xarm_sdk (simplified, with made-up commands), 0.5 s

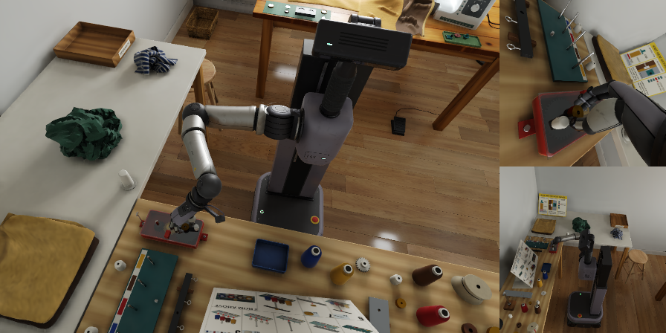R 436 -405 835, 0 0 -100, 55 -83 0, 19, tips 13 23 105, 20 54 106, 5 55 106, -8 34 55. Base. Camera 761 -202 1728, -55 -3 -83, -14 99 6
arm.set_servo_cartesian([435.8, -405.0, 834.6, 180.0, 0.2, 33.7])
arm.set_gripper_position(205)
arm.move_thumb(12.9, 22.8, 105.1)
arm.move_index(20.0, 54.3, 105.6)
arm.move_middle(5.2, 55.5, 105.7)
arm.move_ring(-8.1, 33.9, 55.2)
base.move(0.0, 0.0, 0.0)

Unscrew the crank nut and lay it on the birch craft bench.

arm.set_servo_cartesian([434.3, -405.8, 834.7, 180.3, 0.0, 95.9])
arm.set_gripper_position(12)
arm.move_thumb(14.3, 43.9, 97.3)
arm.move_index(18.9, 44.7, 101.6)
arm.move_middle(4.3, 44.8, 100.8)
arm.move_ring(-8.1, 33.9, 51.9)
base.move(-0.1, -0.1, 0.0)
